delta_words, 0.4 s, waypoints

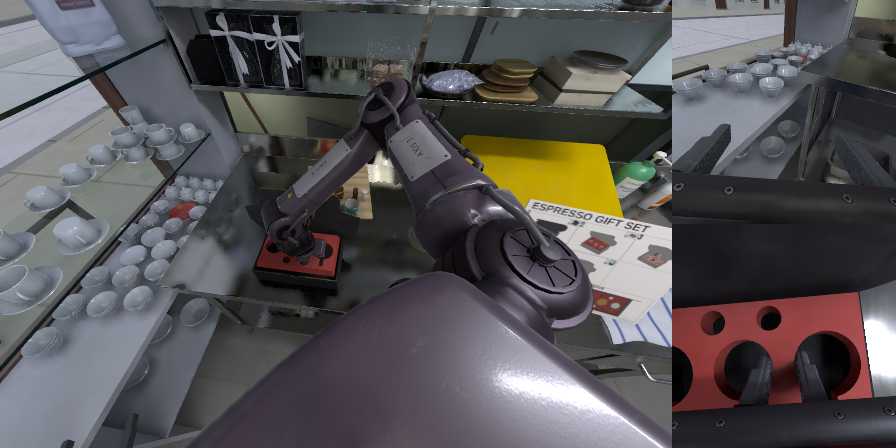R -79 626 379, 7 91 41, 99 -1 -15, 25. L -512 669 -62, -36 29 89, 93 4 36, 110. Base. Head -42 52. Camera 1577, 0 79 61, 100 0 0

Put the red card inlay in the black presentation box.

R down 48 away 1 tipleft 1 close 9 L right 0 tipaway 0 B500500500 E500500
